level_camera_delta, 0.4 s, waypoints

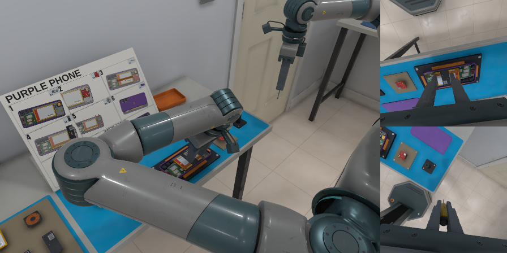R 320 546 849, 0 100 0, 40 0 92, 14. L 19 652 613, -25 93 27, -76 -1 -65, 36. Base. Camera 1545, 0 66 75, 100 0 0

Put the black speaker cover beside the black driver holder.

R500500500500500500486 L499503493502494500500 B500500500
